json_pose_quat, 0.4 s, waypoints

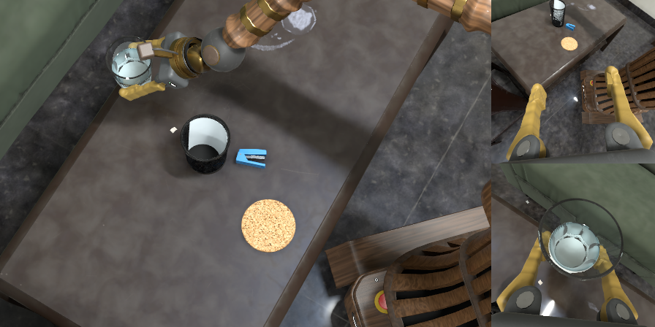R 592 -552 538, 70 -30 -65, -39 -92 0, 74. L 445 94 671, -10 -78 -62, -92 -16 35, 100. Camera 589 71 1874, -10 -29 -95, -97 26 2
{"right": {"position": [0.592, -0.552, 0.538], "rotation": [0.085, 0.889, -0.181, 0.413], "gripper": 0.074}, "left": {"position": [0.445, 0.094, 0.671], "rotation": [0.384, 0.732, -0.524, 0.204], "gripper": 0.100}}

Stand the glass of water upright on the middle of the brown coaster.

{"right": {"position": [0.582, -0.534, 0.551], "rotation": [0.080, 0.890, -0.173, 0.413], "gripper": 0.065}, "left": {"rotation": [0.383, 0.732, -0.524, 0.205]}}
